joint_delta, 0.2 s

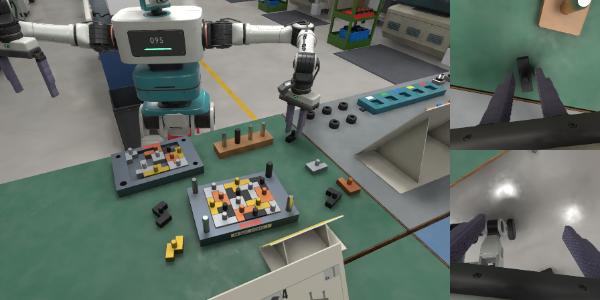R joints 126 73 -95 109 -69 114 -125, 360 -370 219, 0 0 -100, -26 -97 1, 128. L joints 109 89 -107 104 91 -91 -33, 367 492 36, 0 0 -100, -74 -67 0, 34. Torso joints 313. Base. Camera 1211 238 638, -78 0 -63, 2 100 -2

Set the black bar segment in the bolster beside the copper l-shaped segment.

L500500500500500500500468
